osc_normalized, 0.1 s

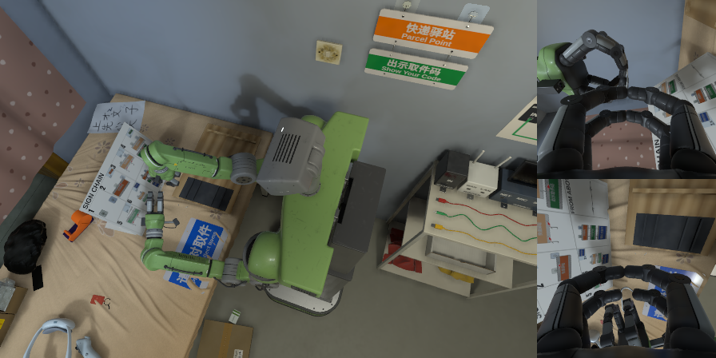R 605 -5 265, 26 -3 -97, -96 -13 -25, 0, tips 18 -9 130, 18 4 130, -18 15 131, -18 -14 131. L 615 57 272, 37 -91 16, 34 -2 -94, 0, tips 18 8 130, 18 -6 130, -18 -6 130, -18 6 130. Base. Camera -41 355 1416, 20 -38 -90, -94 -33 -7

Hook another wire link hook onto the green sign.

[0.000, 0.000, 0.000, 0.000, 0.000, 0.000, 1.00, 0.000, -0.023, 0.005, 0.000, 0.031, 0.003, 0.000, 0.019, 0.003, 0.000, -0.022, 0.002, 0.000, 0.000, 0.000, 0.000, 0.000, 0.000, 1.00, 0.000, 0.000, 0.000, 0.000, 0.000, 0.000, 0.000, 0.000, 0.000, 0.000, 0.000, 0.000, 0.000, 0.000, 0.000]
